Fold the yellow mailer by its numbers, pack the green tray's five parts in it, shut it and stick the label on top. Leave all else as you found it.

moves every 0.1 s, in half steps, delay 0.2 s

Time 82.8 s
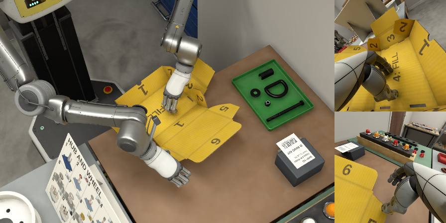C558 R493881430523592531567508426062t512512634i525590635m507590635r489591632e384834470 L489912514500600499550500587051t513482634i525416635m506416635r489416631e508838619

R544512514501494501500
R564512527501494501500
R563506538501496502500
R554500546e560462535 Li499504500
R549498547e552462532
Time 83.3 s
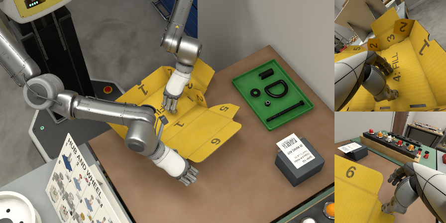C558 R503884434521592533569510429062t512512634i525590635m507590635r489591632e397827477 L489912514500600499550500587050t513482634i525416635m506417635r489416631e508838619

R538490543497502500500t501503500i500496500m500497500r500497500e529476517
R519474542497502497500t501504500i500495500m500495500r500495500e492508497 Li499505499
R503464543496502496500t501504500i500495500r500495500e466530482
R496460541496504496500t501504500i500495500m500495500r500495500
R499460544496502496500t501504500i500495500m500495500r500495500
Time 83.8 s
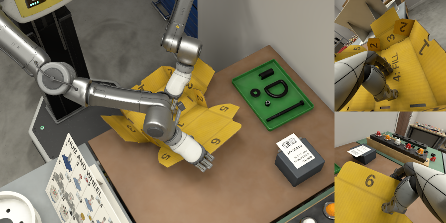C558 R512880446522592531569508428055t513515634i525586635m507586635r489587632e399826478 L489912515500600500550500587049t513482634i524416635m506416635r489416631e508838619

R499458544498502494500t501504500i500495500m500495500r500495500 Li500503500
R497462545498502494500t501504500i500495500m500495500r500494500 Li500502501m500499501
R496466546t501504500i500495500m500495500r500494500
R494470548499500499500t501504500i500495500m500495500r500494500
R495470549500500497500t501504500i500495500m500495500r500494500
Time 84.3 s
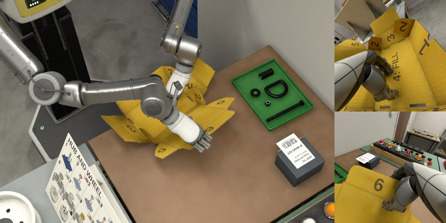C558 R512870457527592527567502426042t514521634i525579636m507579635r489579632e393832477 L489912515501600500550500587048t513482634i524418635m506417635r489416631e508838619

R495472549t501504500i500495500m500495500r500494500 Lt501496500i501501500m501499500
R495472549t501504500i500495500m500495500r500494500
R494472551500500497500t501505500i500494500m500495500r500494500 Li501500500
R492476552498502494500t501505500i500494500m500495500r500494500
R491480553495504494500t501505500i500494500m500495500r500494500
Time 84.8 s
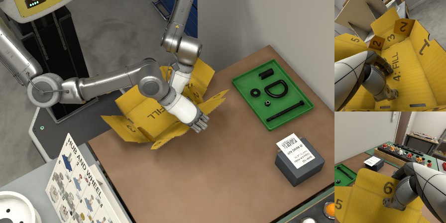C558 R511863469528592527567501426028t515527634i525571636m507571635r489569632e391835478 L490912515500600500549500587048t513482634i525418635m507416635r489416631e508839620

R490482555495504494500t501505500i500494500m500495500r500494500e496514511 Li500500501m500499501
R491482556495502494500t501504500i500494500m500495500r500494500e498514513 Lt500497501i500499501
R491482553495502494500t501505500i500494500m500495500r500494500e500516516 Lm499499501
R487484554495502494500t501505500i500493499m500495500r500494500e497520518 Lt500497500
R478488551495504494500t501505500i500499499m500495500e490524516 Li501498500
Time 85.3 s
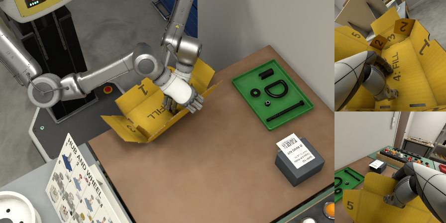C558 R509857483535591522565494424013t516534634i525562636m507563635r489560632e390841482 L490912515500600499549500587048t513481634i525418636m507416636r489416631e508838620

R470492548495504494500t501505500m500495500e485528516 Lt500498500
R466492549493504493500t501505500m500496500e482530516 Lt500498500m500499500
R464492547493504493500t500503500e482528516 Li501498500
R464494547493504493500t501510496i499495498m500497498r500496498e483528517 Li501498500
R474496537496504496500t502520492i498489496m499495496r500495498e488520513
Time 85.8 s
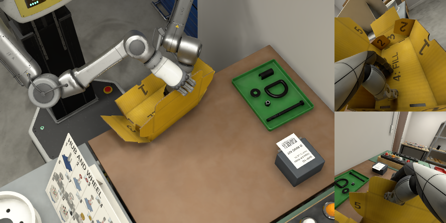C558 R502854495541590515561485422003t517540635i525560635m507557636r489556632e386848486 L490912515501600500549500587048t513481634i525417635m506416635r489416631e508838619

R486498520t503527487i497486494m499492495r500493497 Li500498500
R498502507500500500500t503526489i498489496 Lt500498499
R500510503t503526489
R501512501t502525489 L495492507t500502500i500495501m500496501r500497500
R501512501t502525489 L492450512500496500500t499504500i500492501m500493501r500495500
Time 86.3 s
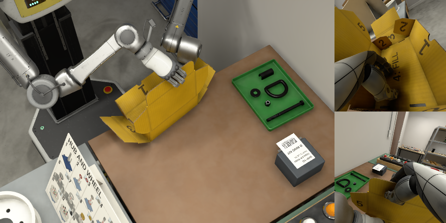C558 R498854501544589512559481421000t517542634i524556634m506556635r489557632e384851487 L490912515501600500549500587049t513482634i525416635m506416635r489416631e508838619

Rt502525489 L489408512500494500500t499505500m500494500
Rt502524489i497488494 L488386513500494500500i500499499m500498499
Rt502524489 L488394516500492500500t499503500i500500499m500499499r500498500
Rt502524489 L493414519499486501500t499506500i500497500m500497500r500495500
Rt502524490 L501442526496478504500t499508500i500493500m500493500r500492500
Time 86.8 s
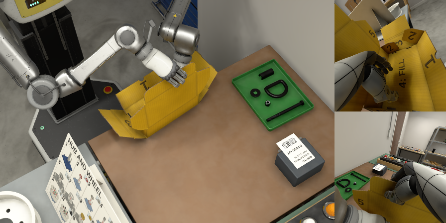C558 R498855501545589512559481421000t517543633i524557634m506556635r489555632e384851488 L488894517501600500546500589060t513486634i525410635m506410635r489411631e512830625

Rt501524490 L508468530493470504500t498510500i500491500m500490500r500490500
Rt501524490 L512486535491464505500t498511500i500490500m500489500r500490500
Rt501524490 L513494536491462505500t498511500i500489500m500489500r500489500
Rt501524490 L513496536491462505500t498511499i499491500m500490500r500490500
Rt501524490 L513496536493462504500t499508499i499492499m500491500r500491500
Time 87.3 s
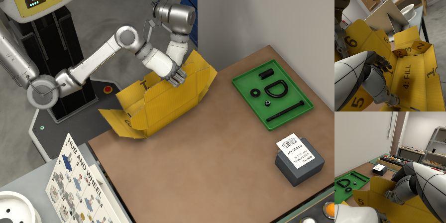C558 R498855501545589512559481422000t517543633i523557634m506556635r489555632e383851488 L489883524498600494523506597086t510500634i525398635m506398635r489398632e507829640

Rt501524490 L512494535491462502500
Rt501524490 L512494535491462502500i500497500
Rt500524490 L513496536490462504500
Rt500524490 L513496536490462504500
Rt500524490 L513496536493462504500
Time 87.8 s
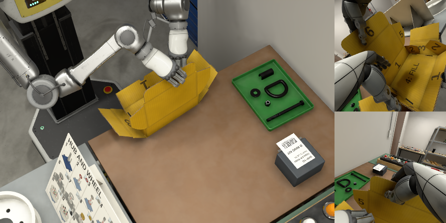C558 R498855501545589512559481422000t517543634i523557634m506556635r489555632e383851488 L493882533498599485489514598104t509510633i525387635m506387635r489387632e493838654

Rt500524490 L512494535493462504500
Rt500524490 L512494535491464502500
Rt500524490 L513496536491462502500
Rt500524489 L512494535493462504500
Rt499524489 L512494535493462504500
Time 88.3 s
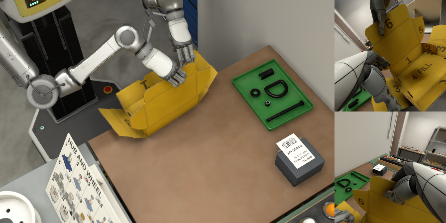C558 R498855501545589512559481422000t517543634i523557634m506556635r489555632e383851488 L496880542501597477458521588104t509510633i525387635m506387635r489387632e474848663

Rt499523489 L512494535491462502500
Rt499523490 L512496535491462502500
Rt499523490m499493497 L512496535493462504500
Rt499523490 L513498533493462504500
Rt499523490m500493497 L516506534486472502500
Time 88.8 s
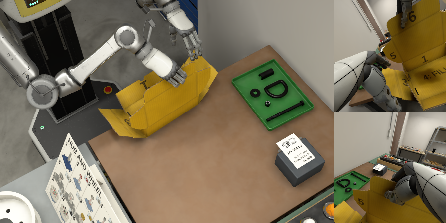C558 R498855501545589512559481422000t517543633i523557634m506556634r489555632e384851488 L500879551506595470430525567104t509510633i525387635m506387635r489387632e454858665

Rt499523490 L520516538475486496500
Rt498523490 L523528541468498491500
Rt498523490 L523540538469502490500
Rt498523490 L515558526478500493500
Rt498523490 L508576512489500496500
